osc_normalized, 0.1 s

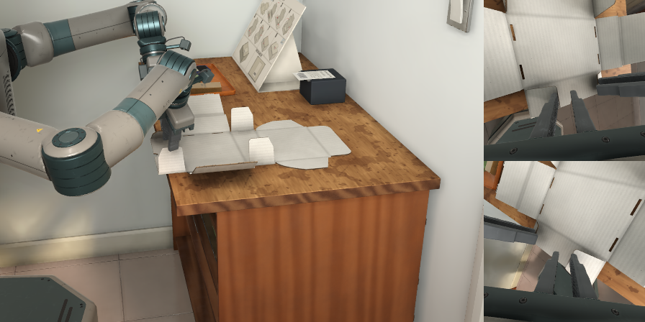R 540 -80 60, -11 54 -84, 41 -74 -53, 23. L 522 25 62, 15 -46 -88, 13 -87 48, 26. Base. Camera 658 -1578 682, 3 91 -41, 100 -4 0

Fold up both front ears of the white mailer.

[0.024, 0.012, 0.017, 0.000, -0.056, 0.096, 0.64, 0.000, 0.014, 0.041, 0.054, -0.025, 0.009, 0.60, 0.000, 0.000, 0.000]
